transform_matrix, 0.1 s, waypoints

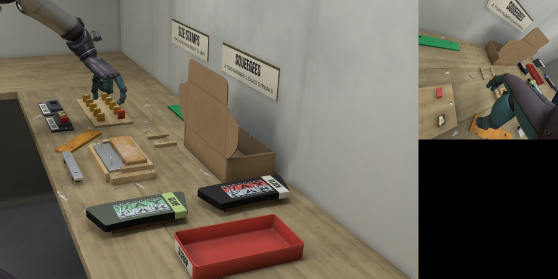R 510 176 116, -1 0 -100, 88 -47 -1, 74, tips 15 2 124, 23 91 125, 6 91 125, -10 40 66, -21 39 60. Base. Camera 595 -1458 631, 14 92 -37, 99 -13 4
matrix: 0.467 0.884 -0.011 0.510 0.884 -0.467 0.005 0.176 -0.001 -0.012 -1.000 0.116; gripper: 0.074; thumb: 0.015 0.002 0.124; index: 0.023 0.091 0.125; middle: 0.006 0.091 0.125; ring: -0.010 0.040 0.066; little: -0.021 0.039 0.060
base: 0.000 0.000 0.000

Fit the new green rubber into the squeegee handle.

matrix: 0.332 0.943 -0.003 0.557 0.943 -0.332 0.004 0.206 0.002 -0.004 -1.000 0.117; gripper: 0.073; middle: 0.006 0.092 0.125; little: -0.021 0.039 0.059
base: -0.001 0.000 0.000
